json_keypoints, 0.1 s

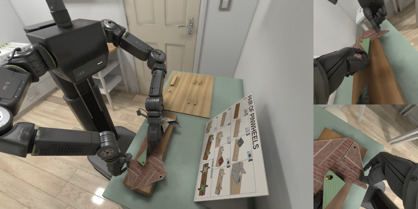R 476 -222 812, 4 60 -80, -5 -80 -60, 8, tips 13 25 104, 13 53 105, 5 36 62, -8 34 55, -18 33 50. L 517 -73 812, 2 -3 -100, -48 88 -3, 0, tips 28 -65 80, 25 -93 102, 5 -34 54, -8 -32 49, -18 -31 46. Base. Camera 782 -376 1438, -43 60 -67, 84 54 -6
{"right": {"points": [471.3, -293.8, 907.8, 476.4, -210.6, 820.3, 474.9, -232.6, 803.7], "thumb": [12.5, 24.6, 104.4], "index": [13.0, 53.4, 105.5], "middle": [5.3, 36.1, 62.1], "ring": [-7.9, 34.0, 55.1], "little": [-17.9, 32.7, 49.7]}, "left": {"points": [514.3, -69.7, 931.7, 511.8, -64.0, 811.4, 521.5, -81.5, 812.0], "thumb": [27.6, -65.4, 79.6], "index": [24.6, -92.6, 102.1], "middle": [4.6, -33.7, 53.8], "ring": [-8.2, -31.7, 49.5], "little": [-18.4, -31.4, 45.6]}, "base": [0.0, 0.0, 0.000]}

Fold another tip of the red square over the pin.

{"right": {"points": [478.5, -286.5, 909.3, 483.8, -203.4, 821.8, 482.4, -225.1, 805.3], "thumb": [12.4, 24.7, 104.4], "index": [12.9, 53.3, 105.4], "middle": [5.3, 35.9, 62.2], "ring": [-7.9, 34.0, 54.9], "little": [-17.8, 32.7, 49.6]}, "left": {"points": [513.9, -69.9, 927.6, 511.5, -64.1, 807.4, 521.1, -81.6, 808.0], "thumb": [28.2, -66.1, 79.4], "index": [24.1, -92.5, 102.1], "middle": [4.6, -33.7, 53.7], "ring": [-8.1, -31.2, 49.8], "little": [-17.8, -31.1, 45.6]}, "base": [0.0, 0.2, 0.000]}
